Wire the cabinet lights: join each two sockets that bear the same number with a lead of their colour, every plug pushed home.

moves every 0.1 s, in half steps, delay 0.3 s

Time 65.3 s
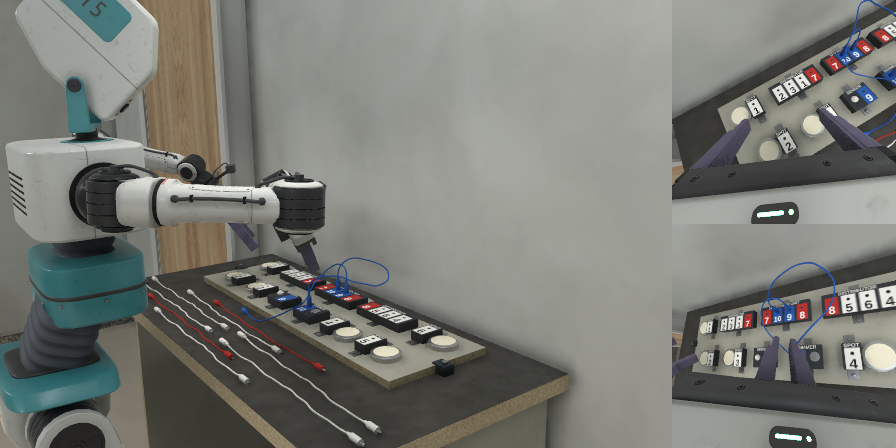C512 R478605619520581555537546419019e480548508 L434606686556582511520500402128e323536688

R457490510503520531500
R456494513503520531500
R458498515503520531500
R459498516503520531500
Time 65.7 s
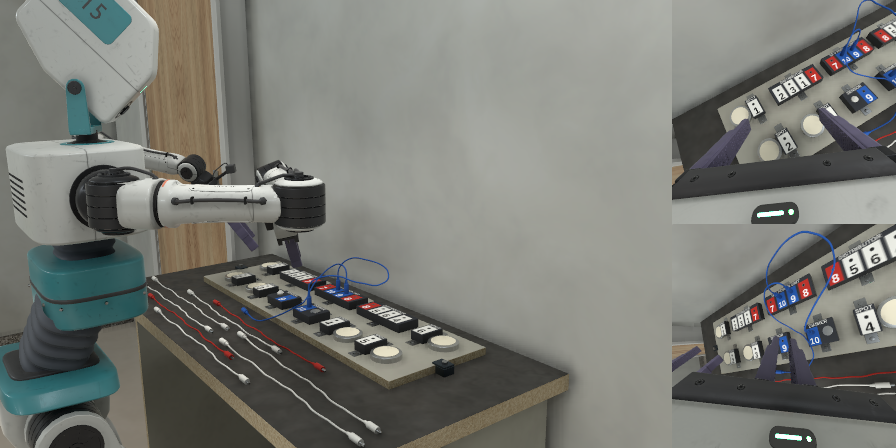C512 R468602619510583555511554416019e480548509 L434606686556582511520500402128e323537688

R457498518503520531500
R457502518503520531500
R459502519504522530500
R459504519504522530500
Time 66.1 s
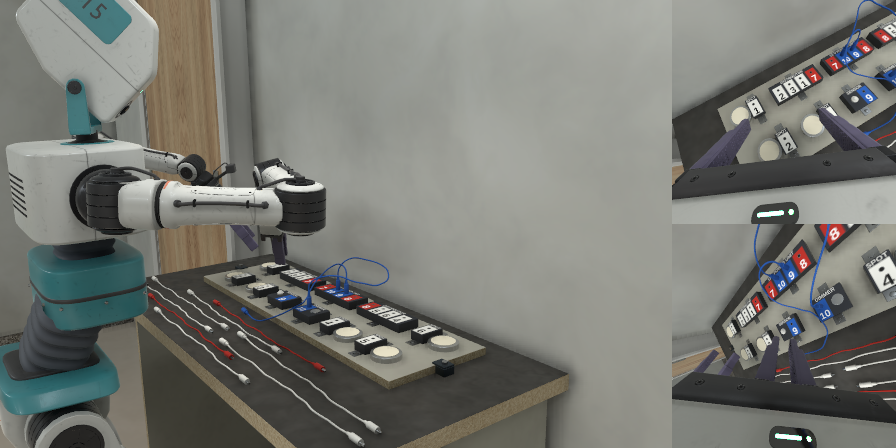C512 R459601623498583556485555418019e480550512 L434606686556582511520500402128e323537688

R459508519503520531500
R460512518503520531500
R461516519504520530500
R462520517504520530500
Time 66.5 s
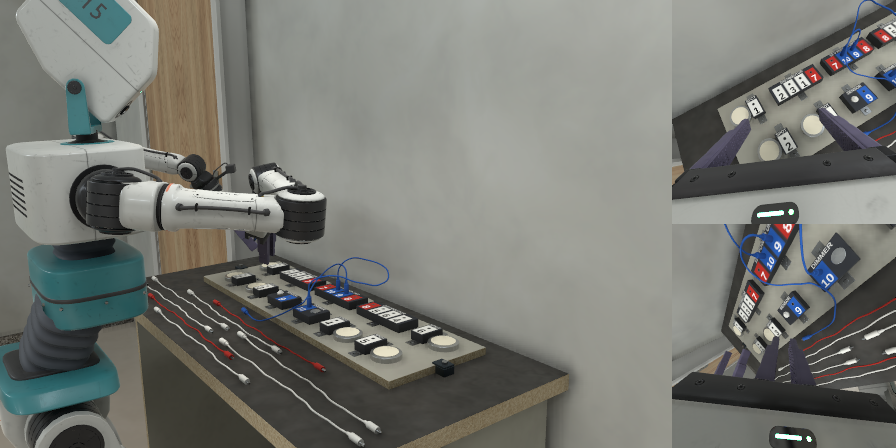C512 R449602627488580559459550424019e480554515 L434606686556582511520500402128e323537688

R463524515503520531500
R468528514502520530500e492532499
R472534513502522530500e491534495
R478538511503522531500e488540489
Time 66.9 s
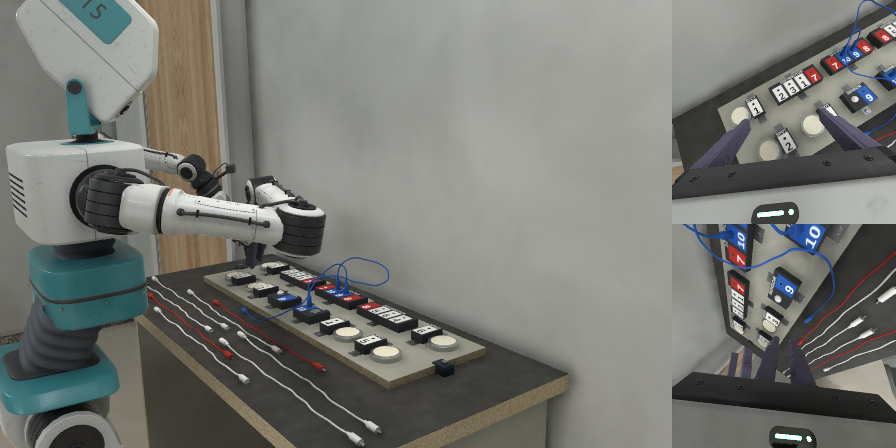C512 R441606630479575563437539433019e479560517 L434606686556582511520500402128e323537688

R481542508504520530500
R487542506504520530500
R490546503503520531500
R494548502503522531500e475556477
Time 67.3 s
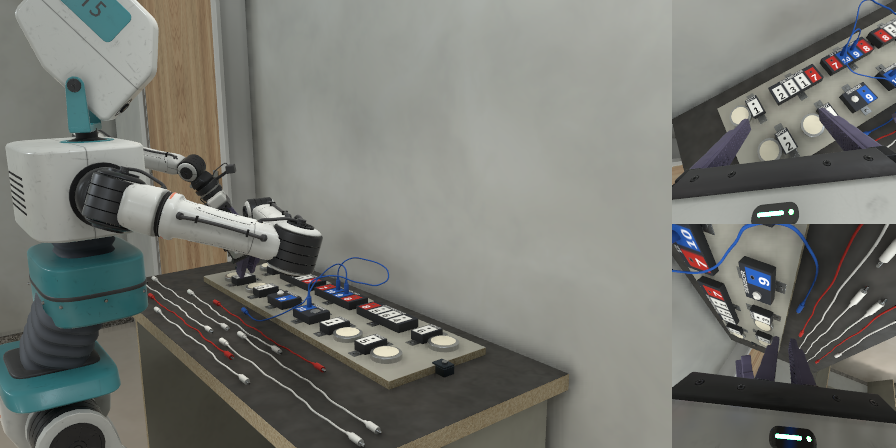C512 R435613633473568568420523445019e477568516 L434607686556582511520500402128e323536688

R496548501503520526500e468562475
R498538501503512516500e472548482
R498526501e482528494
R500514500e492514499
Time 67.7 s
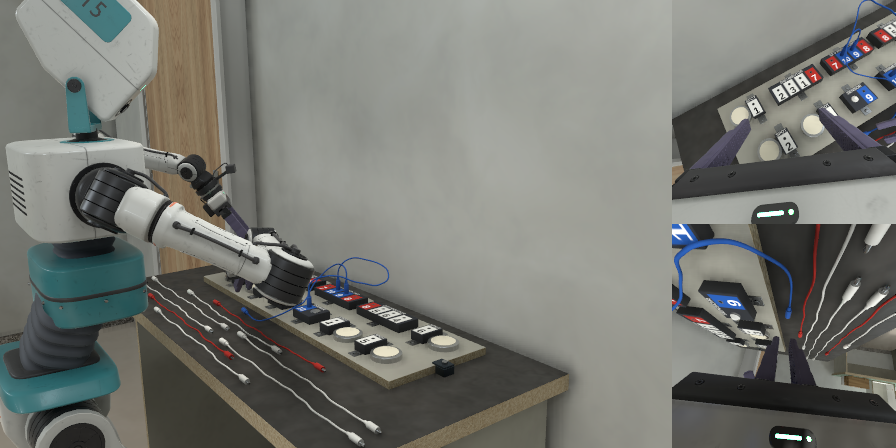C512 R433624634469560574409504459019e472580512 L434607686556582511520500402128e323536688

R500504500500500500500
hold
R500500500
hold
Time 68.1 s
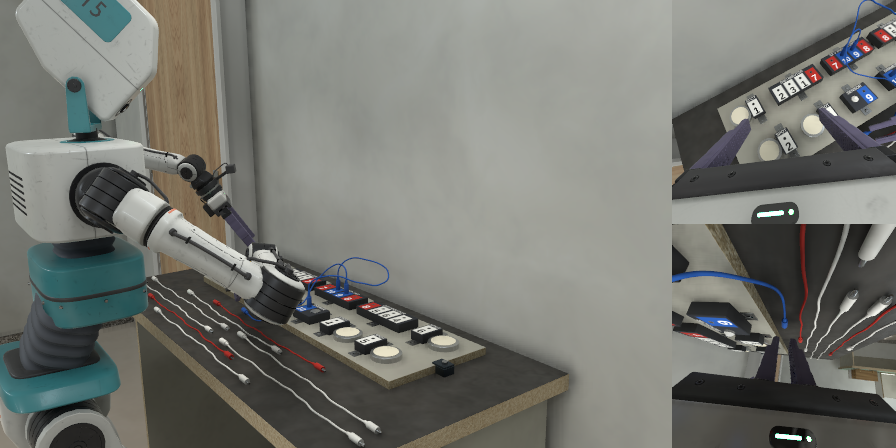C512 R433629634469558576407500462019e468587509 L434607686556582511520500402128e323536688

hold
R504520502
R507538502
R504540502
R501528502
R500516500
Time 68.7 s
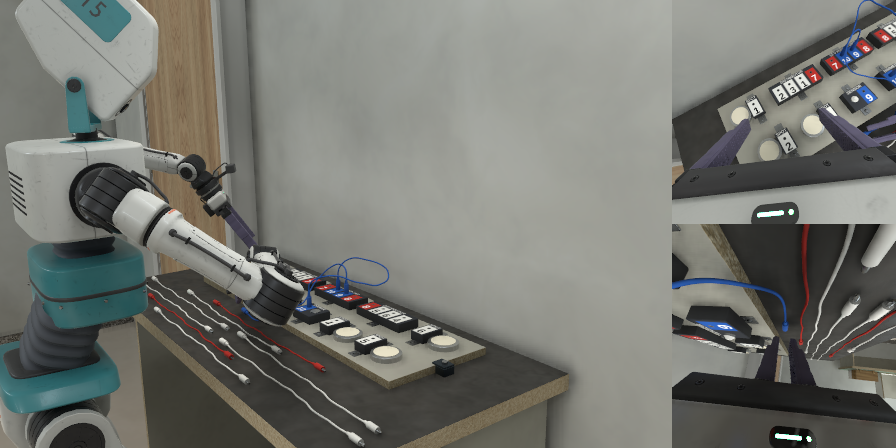C512 R433632634469558576407500462019e468588509 L434606686556582511520500402128e323536688

R500506500
hold
R500500500500500500481
hold
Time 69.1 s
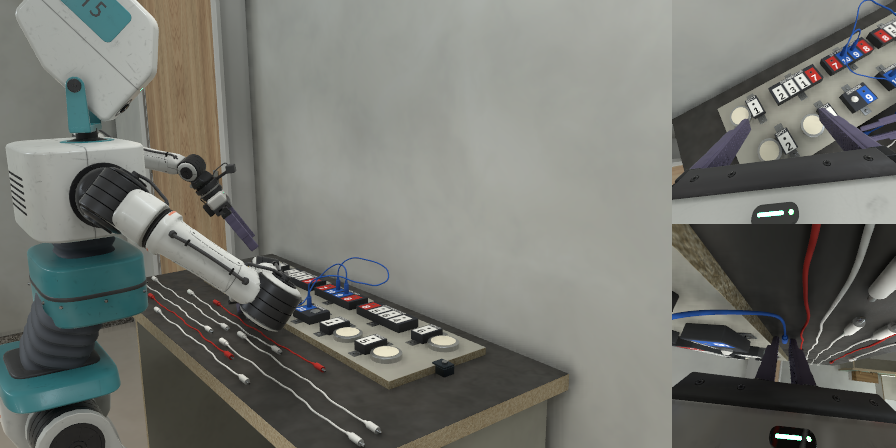C512 R434637634469557576407500462019e466590510 L434606686556582511520500402128e323536688

hold
hold
hold
hold
R500472500496496495500
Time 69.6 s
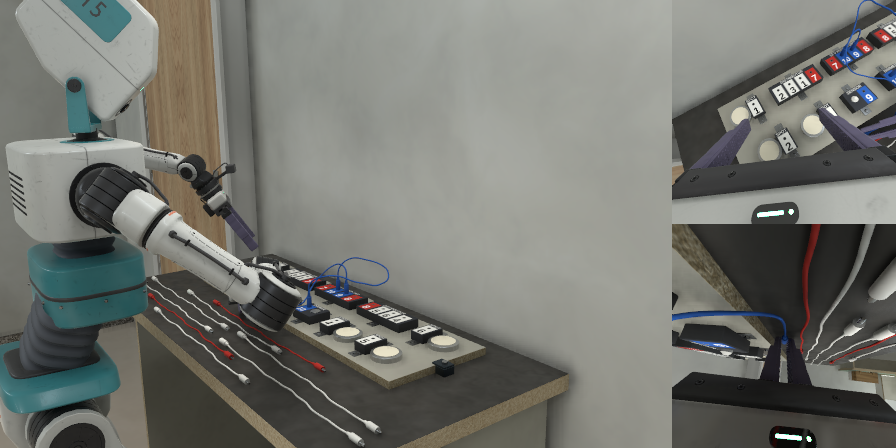C512 R434637634469557576407500462011e466590510 L434606686556582511520500402128e323536688

R500448500494492490500
R501446502490488482500
R501456502488482476500e528452539
R503462500485480473500
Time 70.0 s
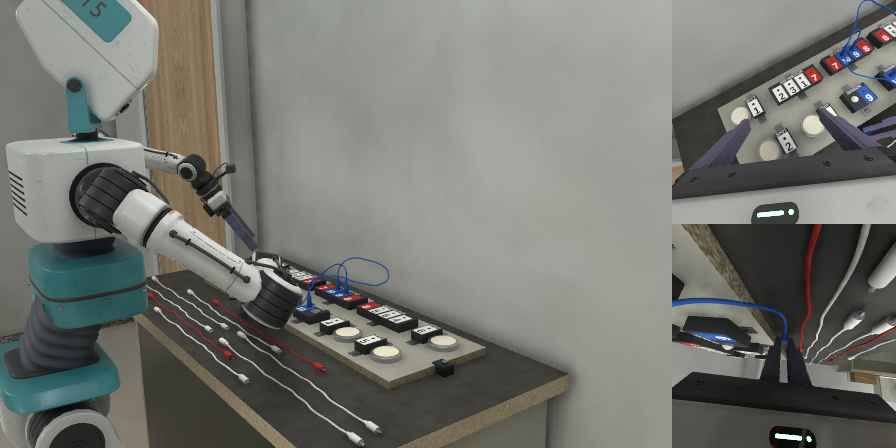C512 R434633634469559574408502460011e467589510 L434606686556582511520500402128e323536688

R503462500485480473500
R503464500485480473500
R503462500485480473500
R506464500485480473500
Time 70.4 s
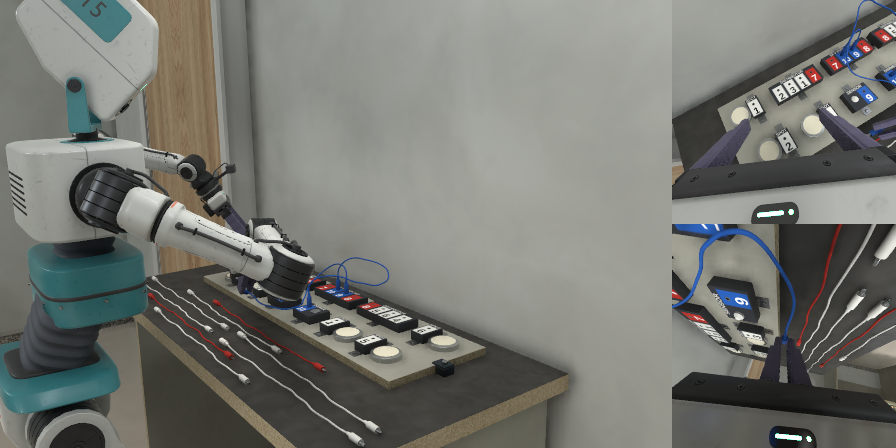C512 R434623635472571564416513448011e472579517 L434607686556582511520500402128e323536688

R508464501485480473500
R511464501485482473500
R511464501485482473500
R513466500485480473500
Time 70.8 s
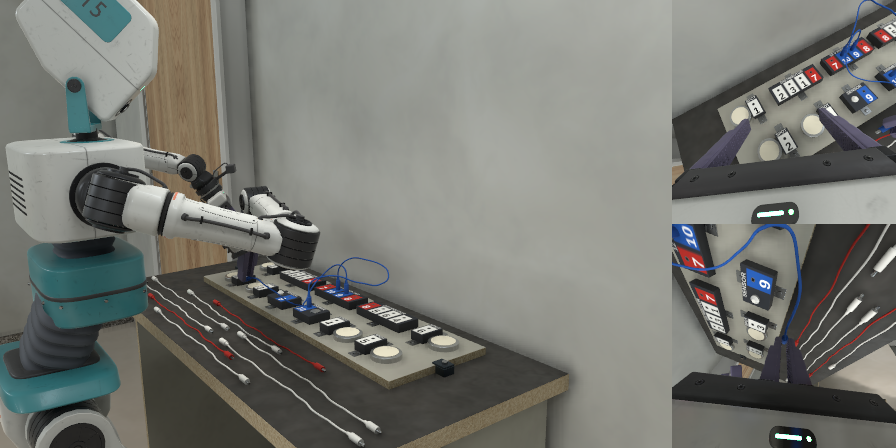C512 R435615635479583552429523434011e475569528 L434606686556582511520500402128e323536688

R516468500485480473500
R520470502485480473500
R523474502485480473500e490446537
R527478501485482473500e490450529
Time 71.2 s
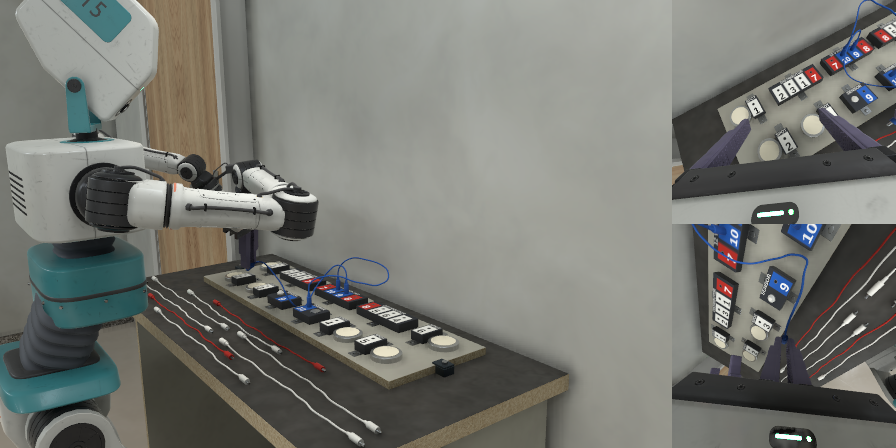C512 R438607635490591540445528422011e475558538 L434606686556582511520500402128e323536688

R530482498485482473500
R533490499485480473500
R536496499487480472500
R536502499488480473500
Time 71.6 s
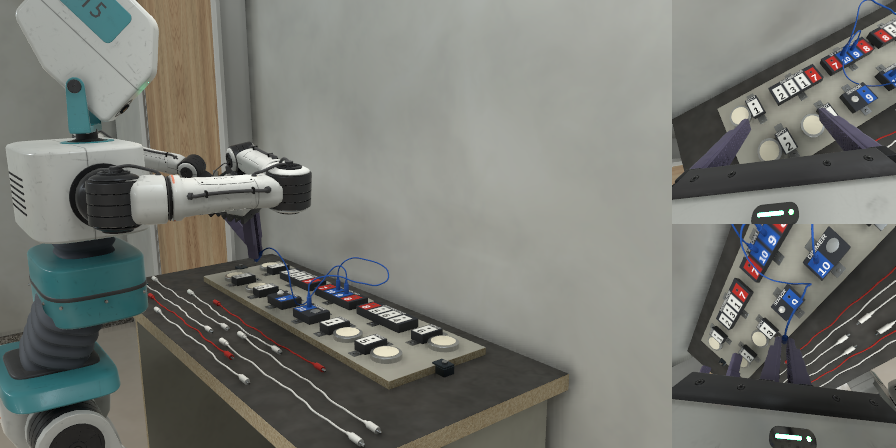C512 R443602635504595529463529412011e473547547 L434606686556582511520500402128e323536688

R536506499485482473500
R534510500485482473500
R531514500487480472500
R528520500487480472500
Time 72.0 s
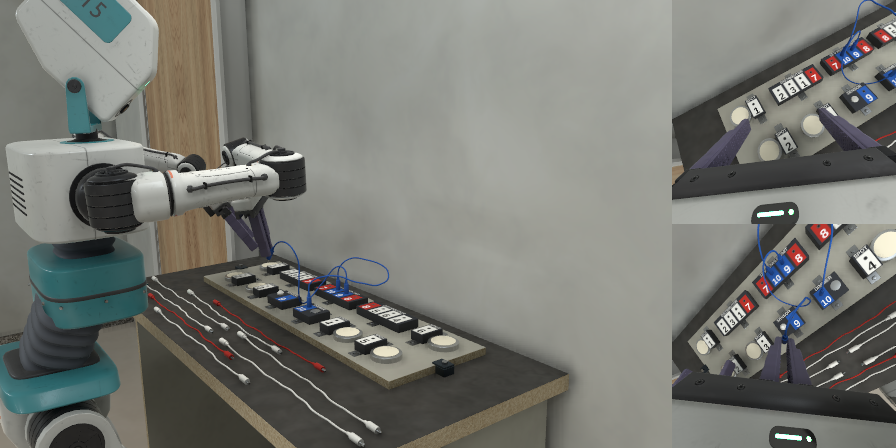C512 R450601634518596522480526405011e470541552 L434606686556582511520500402128e323536688

R526524499485480473500
R521528500485480473500
R516532500487480475500
R510536499488482473500
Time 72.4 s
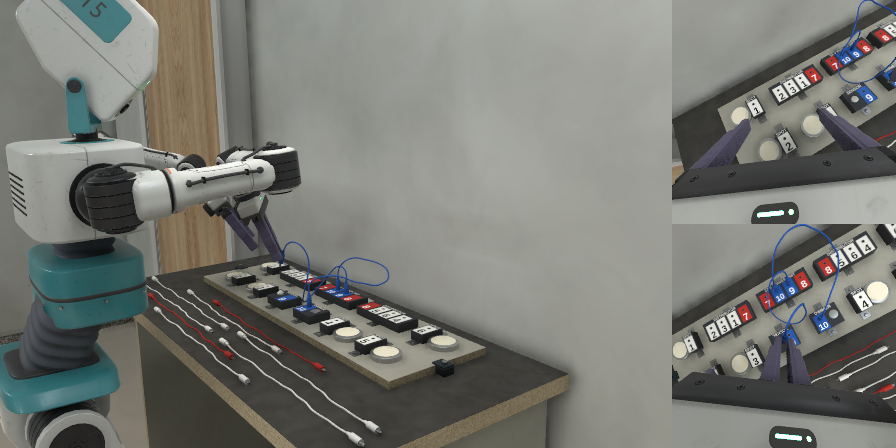C512 R458605634537592515501516401011e467539557 L434606686556582511520500402128e323536688

R506540500487482475500e479506525
R503550500491488484500e482514523
R502556499
R499544498
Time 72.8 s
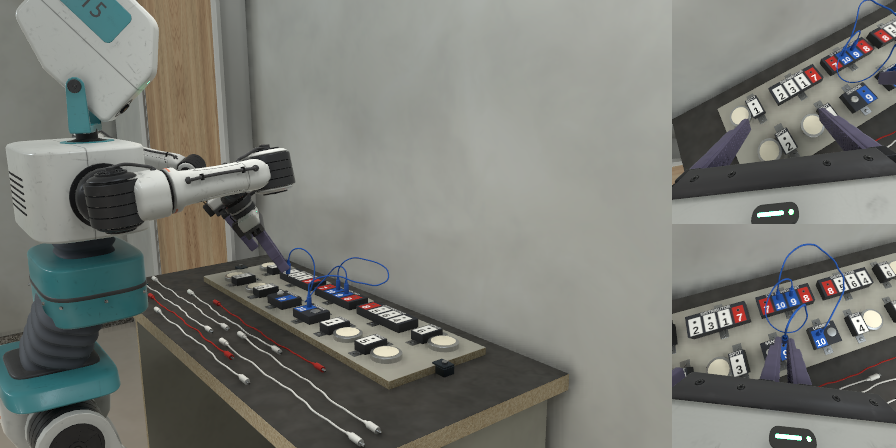C512 R461613634553584513518504402011e463540562 L434606686556582511520500402128e323536688

R500524500
hold
hold
hold
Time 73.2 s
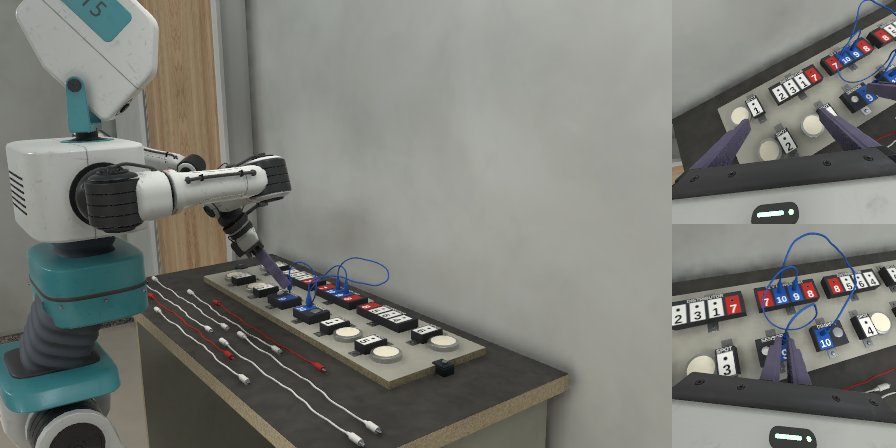C512 R461622634556582512521500402011e461545565 L434607686556582511520500402128e323536688

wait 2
R498504501
R500508503
R498508501
R498508501
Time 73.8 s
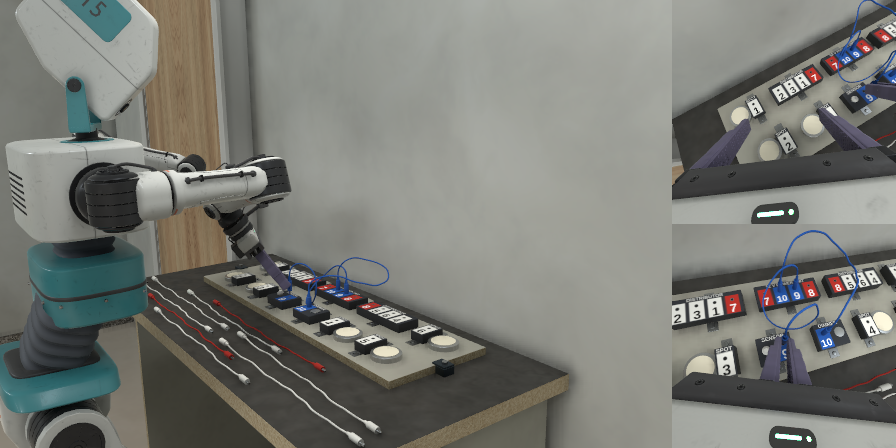C512 R461623634556582512521500402011e461545565 L434606686556582511520500402128e323536688

R499514498
R499518498
R497522500
R494528500
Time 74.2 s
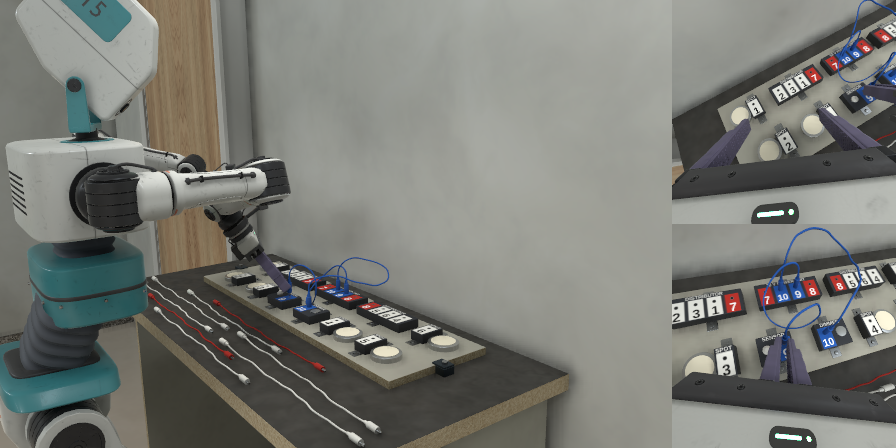C512 R461624635556582512521500402011e460546565 L434606686556582511520500402128e323536688

R494534500
R492534499
R492536499
R492532499
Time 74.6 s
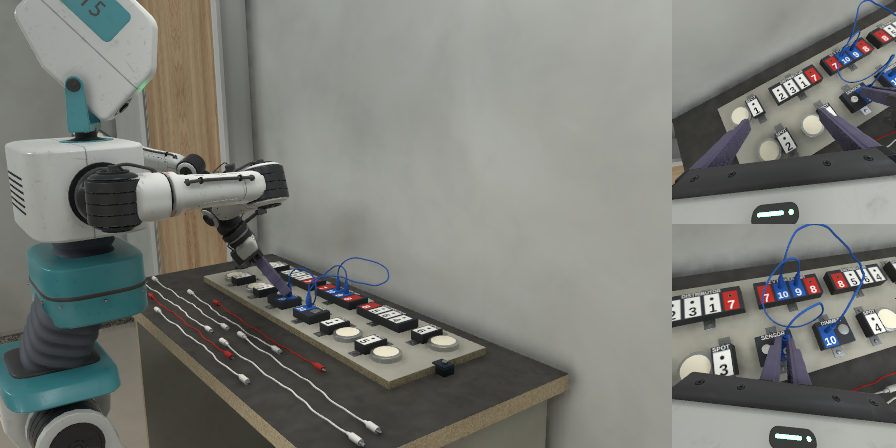C512 R461627635558581512521500402011e459549566 L434606685556582511520500402128e323536688

R496520501
R498506501e506492495
R498502501
hold
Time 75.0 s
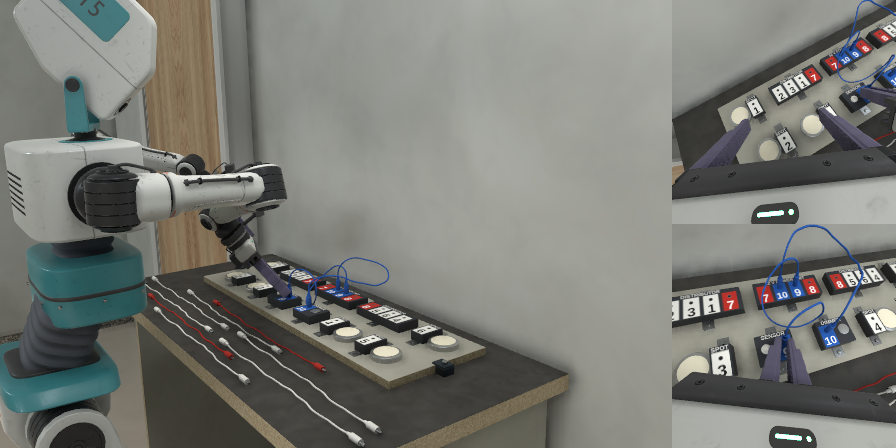C512 R461628635560579513520500402011e459549567 L434606685556582512520500402128e323536688

hold
hold
R500502503500500503510
R500502503500500503508
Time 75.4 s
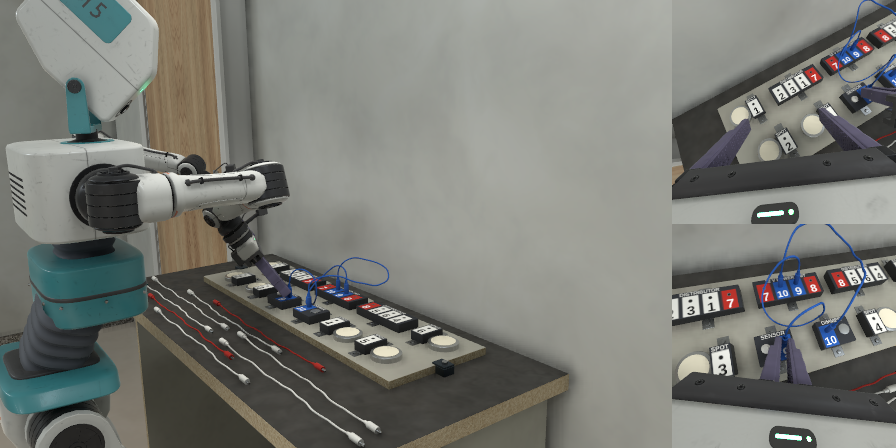C512 R461627635557581512521500402011e460548566 L434607686556582511520500402128e323536688

hold
hold
hold
R500500500
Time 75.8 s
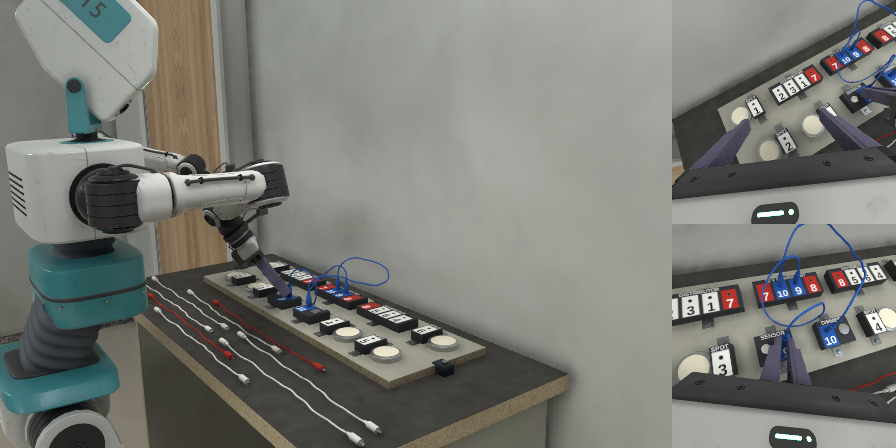C512 R461627635556582512521500402011e460548566 L434606686556582511520500402128e323536688

hold
hold
hold
R481472495 L473476515500500500460
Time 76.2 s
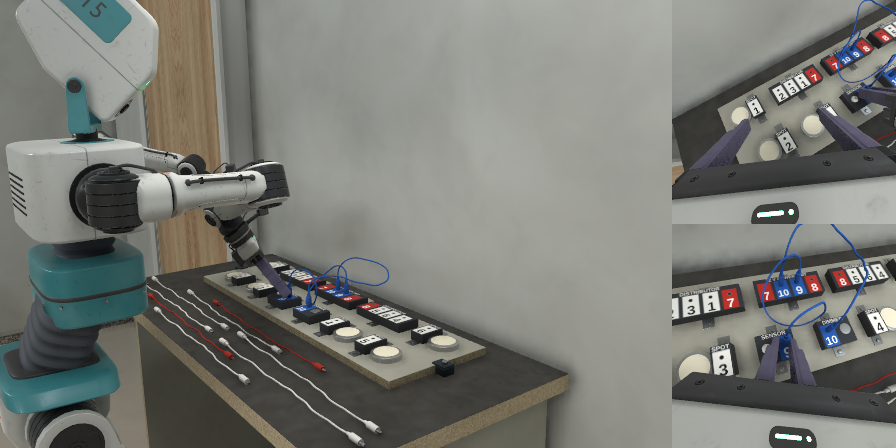C512 R461628635556582512521500402019e460548566 L434606686556582511520500402128e323536688

R461442491501500502500 L443454532500500500460
R452434493505506512500 L420456541500500500460
R455444496508514522500 L417474544
R457454502510518528500 L439488533500500500460
R454458507513520531500e508490491 L466496518498500501460
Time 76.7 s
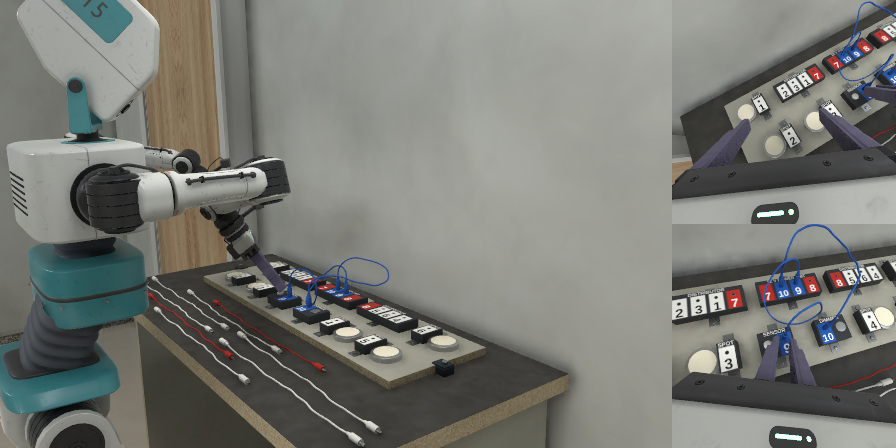C512 R457622634555582513521501402019e460545566 L428601689556582512520500402128e315537687

R449464514511520532500e505490493 L488498507500500500460
R446472519511518532500 L500500503501500502464
R444480526513518531500 L500502500
R445484531513520531500 L500498500500500500500
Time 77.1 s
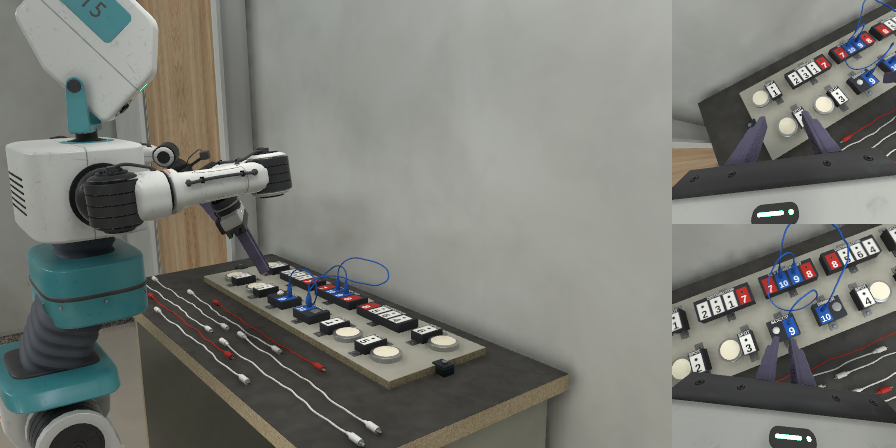C512 R447610634540591514508511401019e462542563 L414598696557582511520499402055e301541682

R446492532513520531500
R446496535513518531500
R447502537513518531500
R448506538513518531500
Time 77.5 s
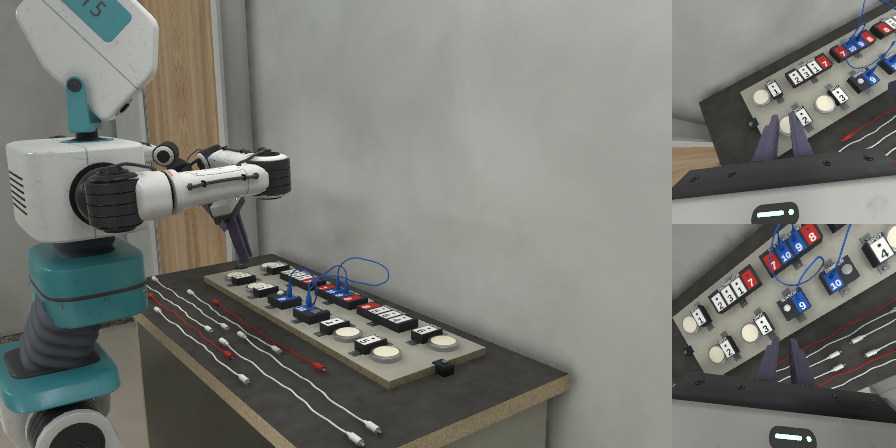C512 R434605639519596518490520403019e461543564 L414597696556582511520500402019e301541682

R450508540513518531500
R450510540513518531500e494532502
R450510540513518531500e493532504
R451510541513518531500e491538502
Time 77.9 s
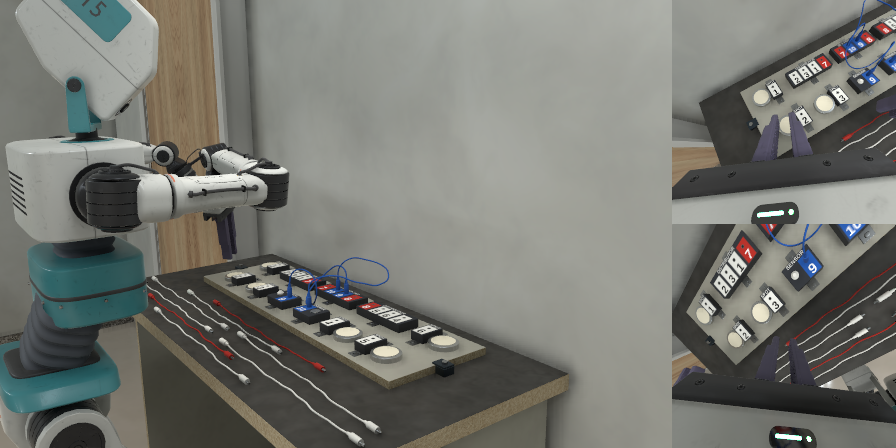C512 R423605647500597525471524408019e460550565 L414597696556582511520500402019e301541682

R451512541513518531500e492540499
R450514540513520531500
R450516540514520530500
R451518538514518530500
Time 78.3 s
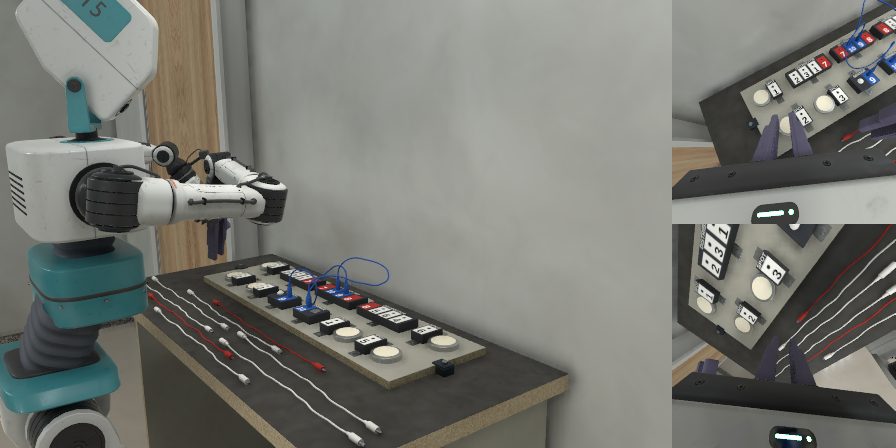C512 R412607656482592535453523415019e458557566 L414597696556582511520500402019e301541682

R453522537514518532500
R456526537514518532500
R457532536513518531500
R460540531513520531500
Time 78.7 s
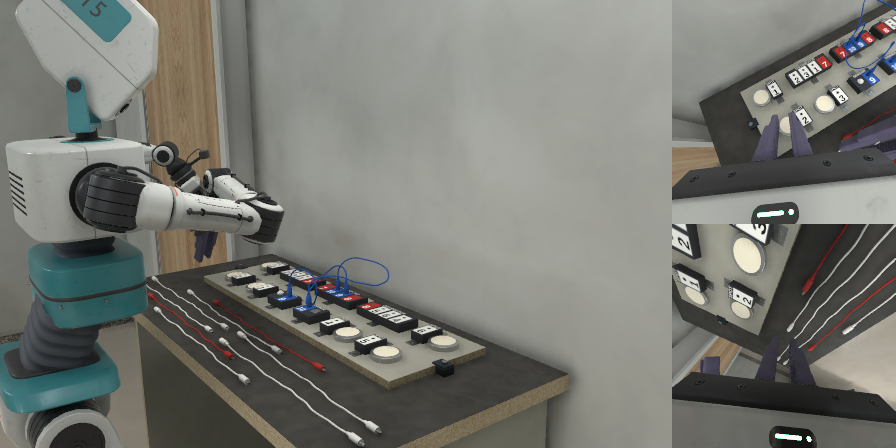C512 R402610664469583546438519424019e455567566 L414597696556582511520500402019e301541682

R470552523513520531500
R479558515512518527500e477564470
R489546509509510516500e485540479
R497530503
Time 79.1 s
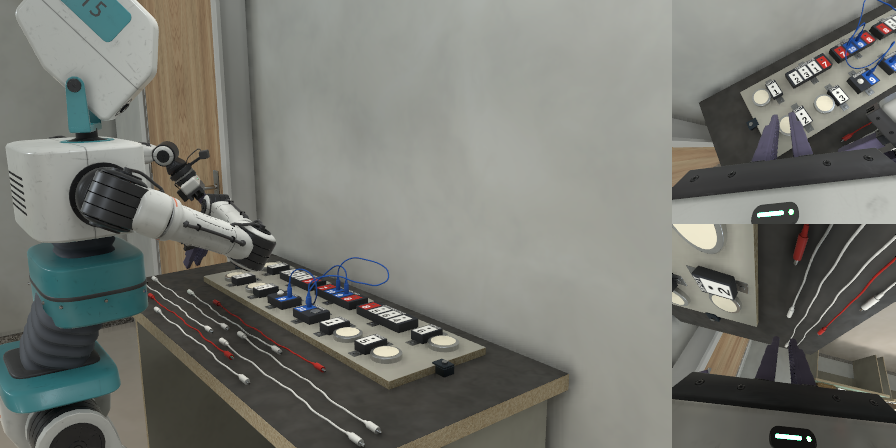C512 R391618672457567560423507437019e450581563 L414597696556582511520500402019e301541682

R500514500
R500504500
hold
hold
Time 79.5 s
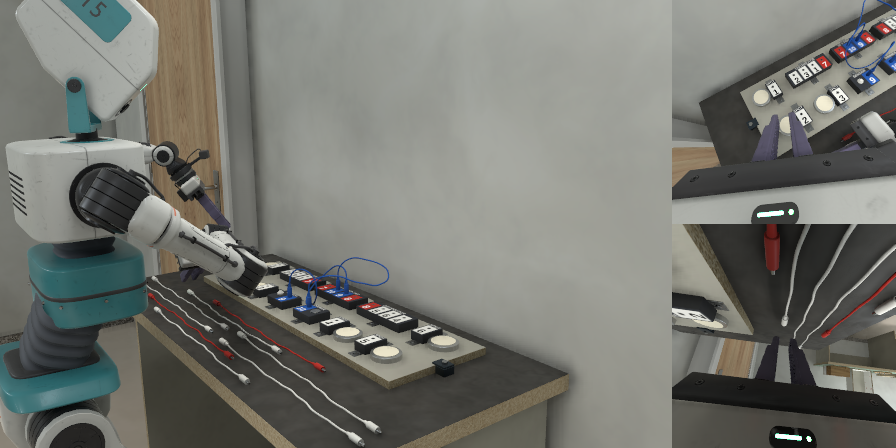C512 R388628675454558567418500443019e446591559 L414597696556582511520500402019e301541682

hold
R504512502
R508524504
R505528503
R501526502
R500524500500502500500
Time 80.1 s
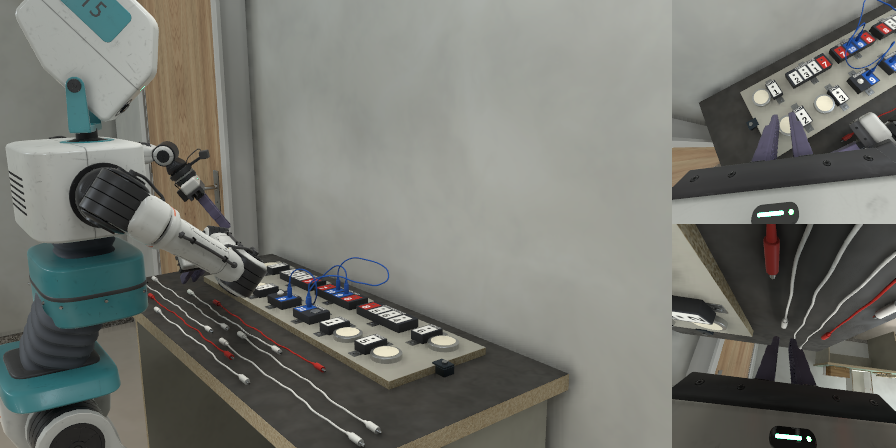C512 R388629675454558567418500443019e445591559 L414597696556582511520500402019e301541682

R502524499
R500516500
R500506500
hold
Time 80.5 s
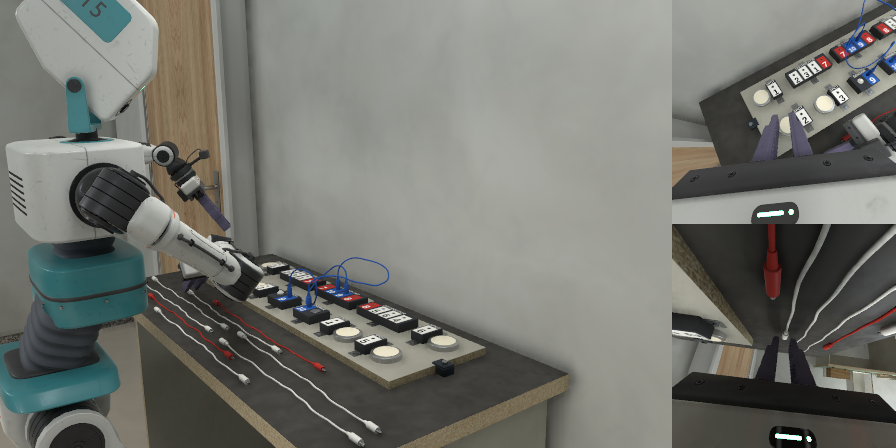C512 R389635675454558567418500443019e444593558 L414597696556582511520500402019e301541682

R500500500500500500481
hold
hold
hold
hold
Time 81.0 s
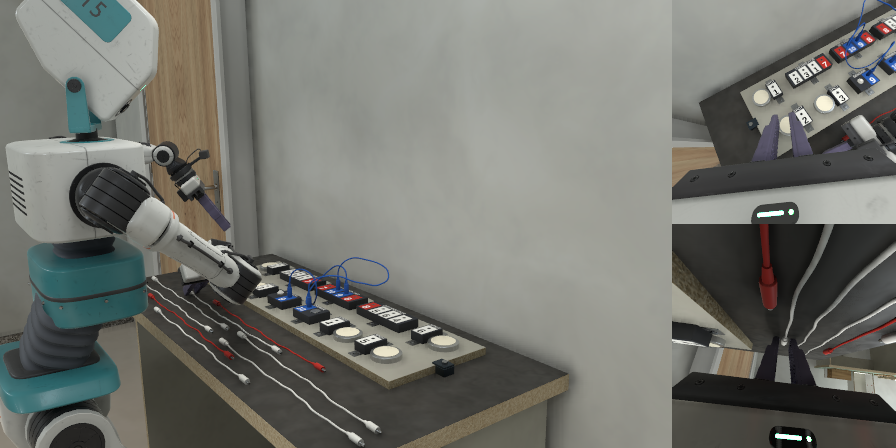C512 R389637675454558568417500444019e443594558 L414597696556582511520500402019e301541682

hold
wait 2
R502466499497498497500
R506430495495494491500e530458514
R518414485492488481500e544434521
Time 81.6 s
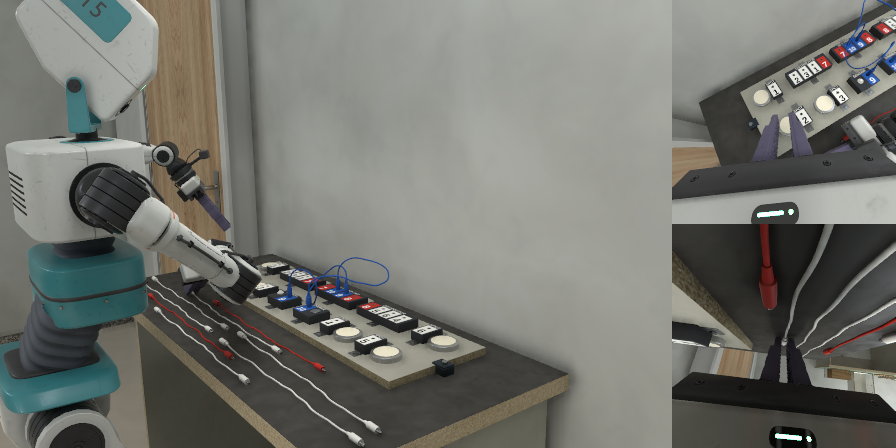C512 R389637675454558568417500444010e443594558 L414597696556582511520500402019e301541682

R534416472489484475500e547424518
R550428460488482471500
R561444449487480469500
R569460442486480470500
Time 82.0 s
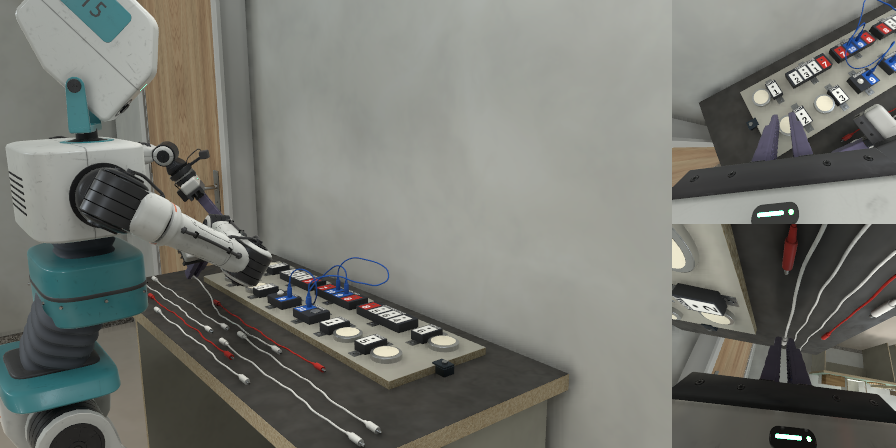C512 R392623673457565563421506439010e448586561 L414597696556582511520500402019e301542682

R575472440487482472500
R578482437488482471500e541450474
R578488434487482469500e536450475
R578492434486480470500e531456474
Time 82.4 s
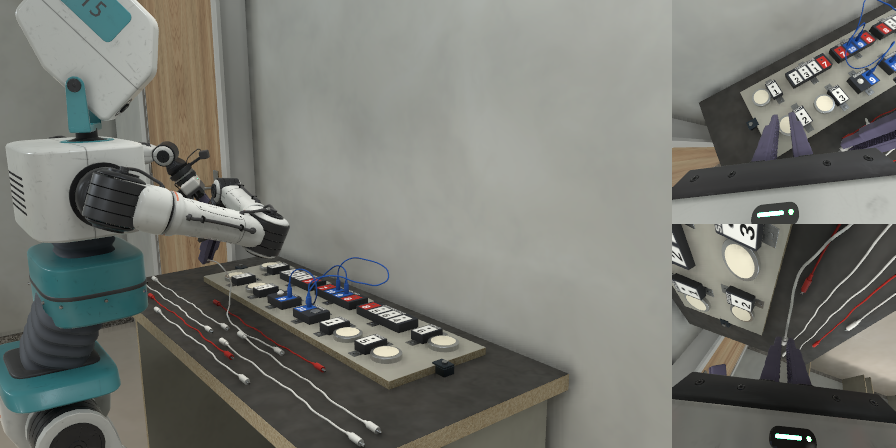C512 R404612663464577552431515429010e458571560 L414597696556582511520500402019e301541682

R577494436486480470500e528460471
R578494437487482469500e527458470
R578492437487482469500e524462469
R578492434486482470500
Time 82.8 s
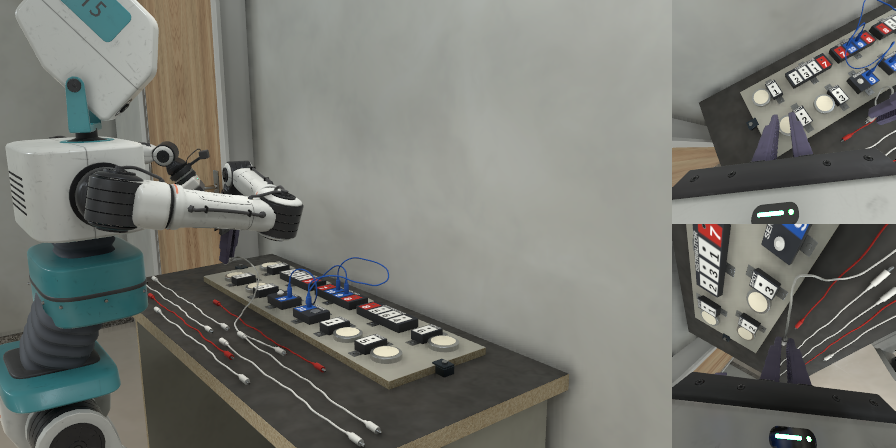C512 R421609649476588541446523419010e467561554 L414597696556582511520500402019e301541682

R578492434486482470500
R578492437487482469500
R578492437487482469500
R577492436487482469500e516466460
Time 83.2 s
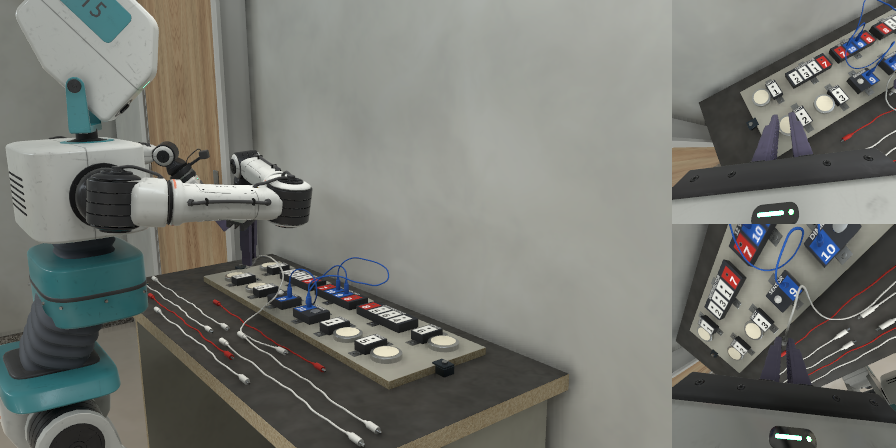C512 R438607635493595530464525410010e472554547 L414597696556582511520500402019e301542682

R577492436487482469500
R577492436487484469500
R577492436487484472500
R577494436487482472500
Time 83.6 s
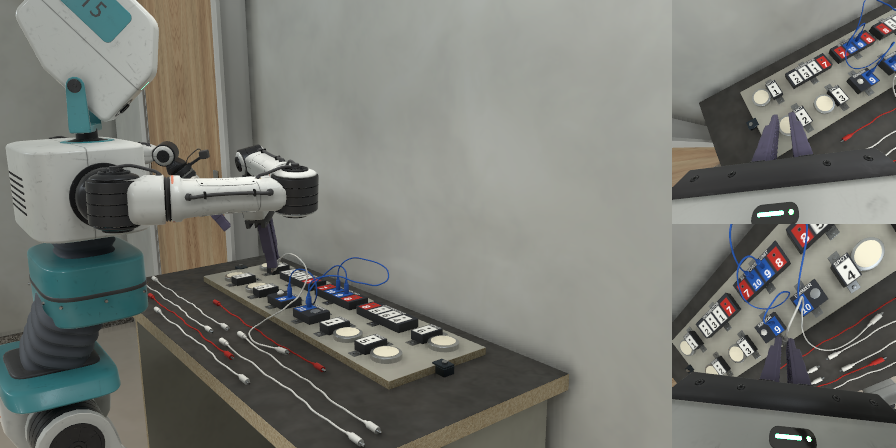C512 R457605620514597521485523404010e476547538 L414597696556582511520500402019e301542682

R577500436487482469500e509484448
R577508436487482469500e506488448
R573520438487482469500e505498446
R564542446488482471500e502514456
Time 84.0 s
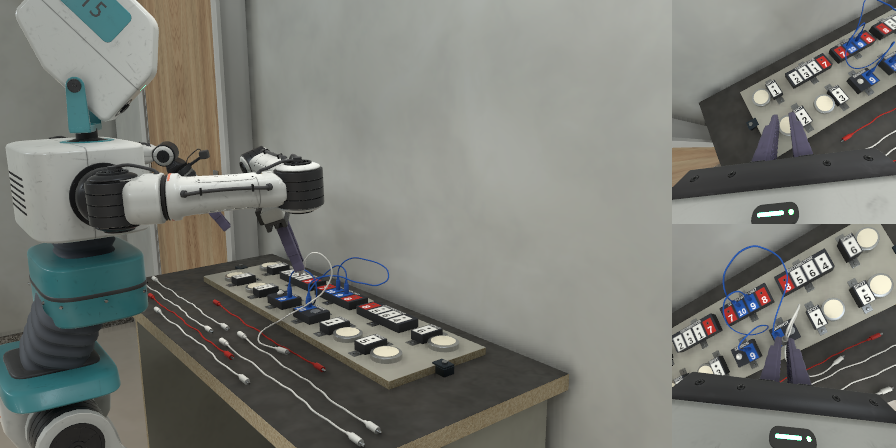C512 R474603606533593515503515401010e479543527 L414597696556582511520500402019e301541682

R551562458490484472500e503524469
R529572476493490482500 L500502500
R509568492
R500546500499500498500
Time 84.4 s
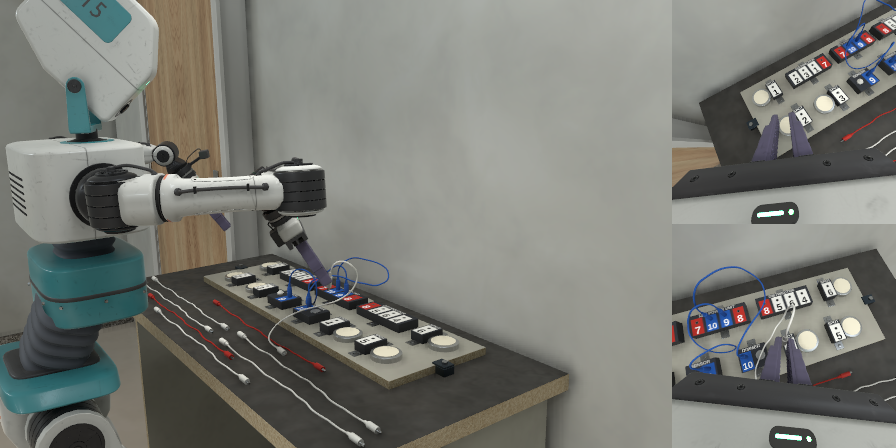C512 R488608594550586513517505402010e480543515 L414597696557582511520500402019e301542682

R498522501
R500506500
R500502500
hold
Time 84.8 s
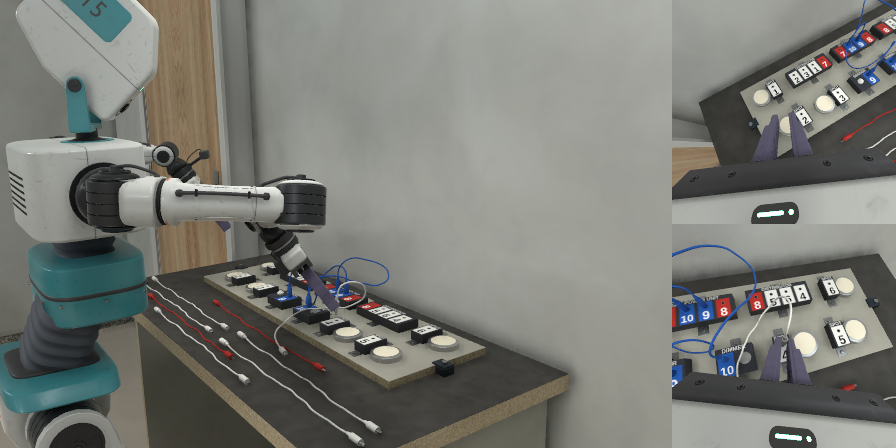C512 R492622591556582512521500402010e480550514 L414598696556582511520500402019e301541682

hold
hold
hold
hold
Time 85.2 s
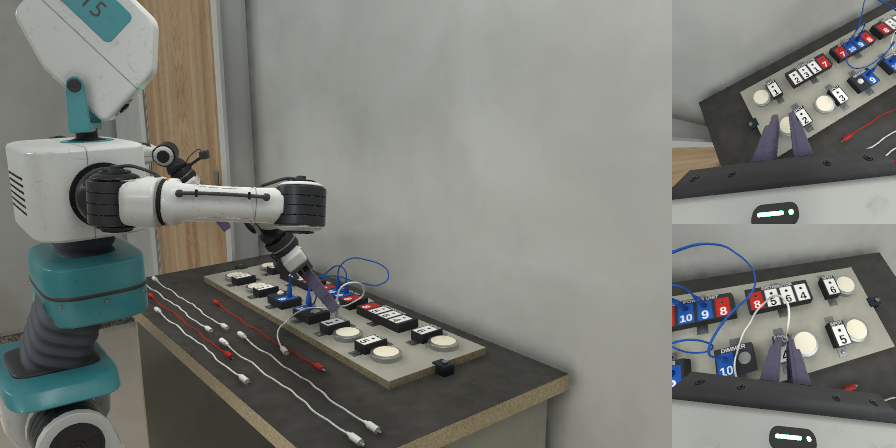C512 R492623591556582512521500402010e480550514 L414597696556582511520500402019e301541682

hold
hold
hold
hold
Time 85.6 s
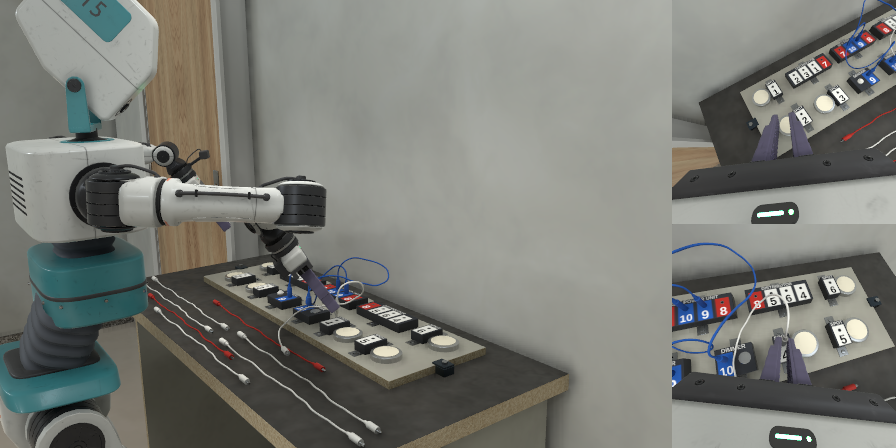C512 R492623591556582512521500402010e480550514 L414597696556582511520500402019e301541682

hold
hold
hold
hold
